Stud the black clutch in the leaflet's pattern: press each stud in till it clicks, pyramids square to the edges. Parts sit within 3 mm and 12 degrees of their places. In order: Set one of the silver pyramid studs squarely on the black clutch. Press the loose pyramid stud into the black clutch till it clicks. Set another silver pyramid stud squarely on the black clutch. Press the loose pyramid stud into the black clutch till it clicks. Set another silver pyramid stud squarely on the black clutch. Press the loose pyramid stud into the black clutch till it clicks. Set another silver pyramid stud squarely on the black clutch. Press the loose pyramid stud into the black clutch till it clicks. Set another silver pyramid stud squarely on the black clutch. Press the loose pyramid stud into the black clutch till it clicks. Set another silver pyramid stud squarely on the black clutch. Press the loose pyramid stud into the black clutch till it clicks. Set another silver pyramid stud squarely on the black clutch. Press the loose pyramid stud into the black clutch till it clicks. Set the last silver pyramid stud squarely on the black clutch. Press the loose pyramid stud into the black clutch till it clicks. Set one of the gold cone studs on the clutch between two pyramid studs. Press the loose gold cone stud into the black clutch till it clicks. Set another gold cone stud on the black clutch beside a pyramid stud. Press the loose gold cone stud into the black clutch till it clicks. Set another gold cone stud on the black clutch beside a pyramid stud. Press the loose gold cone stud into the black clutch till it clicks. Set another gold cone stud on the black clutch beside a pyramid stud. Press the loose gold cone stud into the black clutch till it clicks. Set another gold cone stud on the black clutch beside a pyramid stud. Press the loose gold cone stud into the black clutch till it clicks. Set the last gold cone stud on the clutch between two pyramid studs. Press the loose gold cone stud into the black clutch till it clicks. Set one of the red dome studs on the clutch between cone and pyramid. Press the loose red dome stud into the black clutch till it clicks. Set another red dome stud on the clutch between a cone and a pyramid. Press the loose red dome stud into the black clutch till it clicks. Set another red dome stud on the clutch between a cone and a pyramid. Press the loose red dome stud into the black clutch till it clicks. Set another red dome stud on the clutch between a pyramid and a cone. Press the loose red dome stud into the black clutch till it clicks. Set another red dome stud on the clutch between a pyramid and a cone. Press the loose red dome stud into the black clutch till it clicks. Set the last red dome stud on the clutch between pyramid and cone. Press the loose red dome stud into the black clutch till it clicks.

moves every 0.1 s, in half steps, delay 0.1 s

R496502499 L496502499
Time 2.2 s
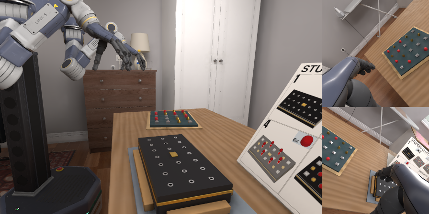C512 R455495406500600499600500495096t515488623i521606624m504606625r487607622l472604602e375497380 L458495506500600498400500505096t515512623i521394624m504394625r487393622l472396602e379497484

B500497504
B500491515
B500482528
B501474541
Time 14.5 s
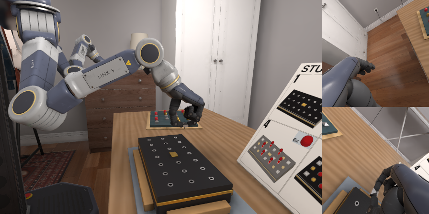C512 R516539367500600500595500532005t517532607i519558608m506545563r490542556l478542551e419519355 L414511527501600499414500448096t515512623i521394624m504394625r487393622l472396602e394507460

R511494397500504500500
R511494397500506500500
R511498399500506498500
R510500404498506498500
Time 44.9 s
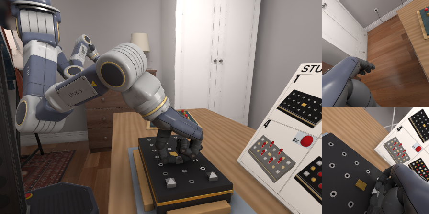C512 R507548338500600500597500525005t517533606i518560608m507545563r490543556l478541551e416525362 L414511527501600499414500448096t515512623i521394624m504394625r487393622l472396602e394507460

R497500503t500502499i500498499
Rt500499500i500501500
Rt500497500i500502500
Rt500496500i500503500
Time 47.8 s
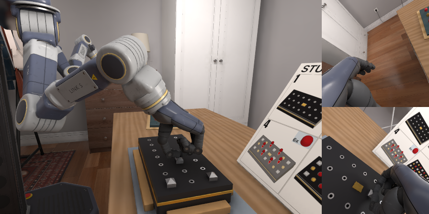C512 R507545338501600499597499525000t517540606i519552608m507543574r490540566l479539560e417524361 L414511527501600499414501448096t515512623i521394624m504394625r487393622l472396602e394507460

R497548503m500500498r500500498
R497552503
R497552503i500495500l500500499
R495550505503498505500
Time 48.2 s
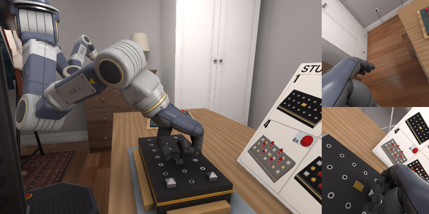C512 R507547338503600499597498525000t518538602i520552605m507543572r490540564l479540558e417525362 L413511527501600499414501448096t515512623i521394624m504394625r487393622l472396602e394507459

hold
R495550503
R495544503t500504501i500497501m500500499
R497522503t500501501i500499501m500500499
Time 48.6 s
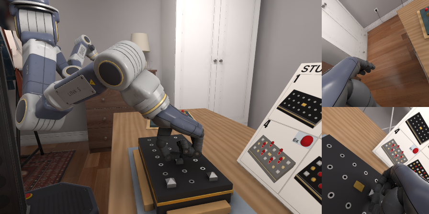C512 R508547338503600500597497526000t518538602i520552604m507543572r490540564l479539558e417525361 L413511527501600499414501448096t515512623i521394624m504394625r487393622l472396602e394507459

R497496503t500499500i500501500m500500501
R497480507t500498501i500502500m500500501
R496470519t500496501i500504500
R492476549498498498500t499490502i498512502m500500501r500500501l500500501
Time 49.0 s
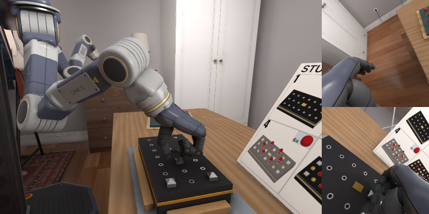C512 R508546338500600501597500526000t518537602i520552604m507543572r490540564l479539558e418524361 L415511526501600499414500449096t515512623i521394624m504394625r487393622l472396602e394507459

R492488579t500492503i498512503r500500502
R494498595500496500500i498510503m500500502l500500502e505514523
R496502603t500498502e505514525
R496500603500498500500e508512529
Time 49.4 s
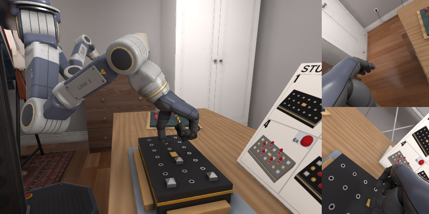C512 R507542353500600500596500528011t517528605i518565607m507543573r490540565l478539559e417528365 L414511527501600499414500448096t515512623i521394624m504394625r487393622l472396602e395507460

R494500606502496500500i500501500e510510528
R494500606502496500500
R494502606500496500500
R494502606
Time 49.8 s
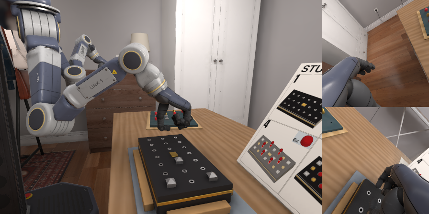C512 R507542376500600500595500530013t517527606i517567608m507543574r490540566l478539560e416532373 L414511527501600499414500448096t515512623i521394624m504394625r487393622l472396602e394507460

R494504606500498500500
R494508606500496500500
R496512603502496500500
R496514603502496500500e523496513
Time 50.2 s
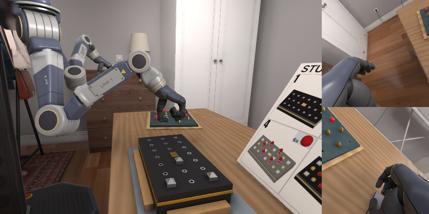C512 R506543403500600500595500532013t517527606i518567607m507543574r490540566l478539560e417535381 L414511527501600499414500448096t515512623i521394624m504394625r487393622l472396602e394507460

R494514604e527494511
R494514604500498500500
R494516604500496500500
R495516601
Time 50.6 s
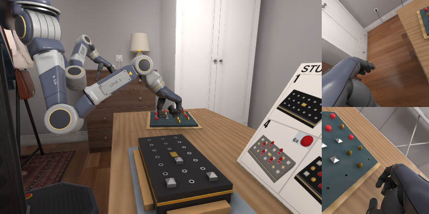C512 R506546426500600500594500534013t517527606i518567607m507543574r490540566l478539560e422534385 L414511527501600499414500448096t515512623i521394624m504394625r487393622l472396602e394507460

R494516597500496500500
R496514585
R494514569
R494512546500498498500
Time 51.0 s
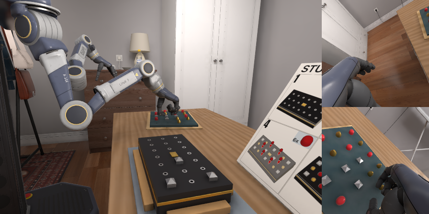C512 R506549444499600500593501536013t517527606i518567607m507543574r490540566l478539560e427533389 L414511527501600499414500448096t515512623i521394624m504394625r487393622l472396602e394507460

R496510528502496498500
R497506513
R497502503500500500500
R496500501
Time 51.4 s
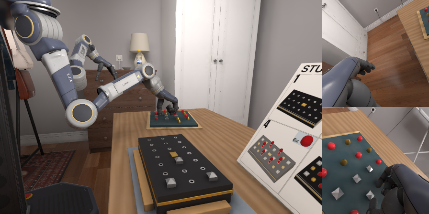C512 R505552451500600500593500538013t517527606i518567607m507543574r490540566l478539560e428533392 L414511527501600499414500448096t515512623i521394624m504394625r487393622l472396602e394507460

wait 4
R496500499
hold
hold
hold
R498516498
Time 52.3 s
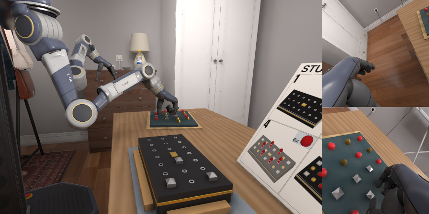C512 R505551451500600500593500537013t517527606i518567607m507543574r490540566l478539560e428533392 L414511527501600499414500448096t515512623i521394624m504394625r487393622l472396602e394507460

R498528498e501498494
R496528501
R496520501
R494512501
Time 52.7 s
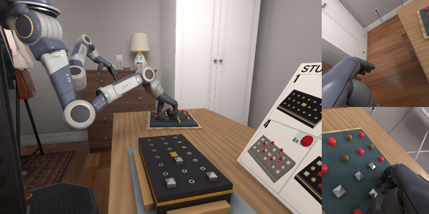C512 R505556451500600500593500537013t517527606i518567607m507543574r490540566l478539560e426534391 L414511527501600499414500448096t515512623i521394624m504394625r487393622l472396602e394507460

R496504501
Rt500499500
hold
Rt500504501i500497501
Ri500496501
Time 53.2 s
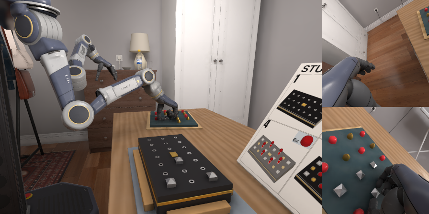C512 R505557451500600500593500537013t517527606i518566607m507543574r490540566l478539560e425534391 L414511527501600499414500448096t515512623i521394624m504394625r487393622l472396602e394507459

Rt500504500
Rt500503500i500495500
Ri500495500
Rt500497500
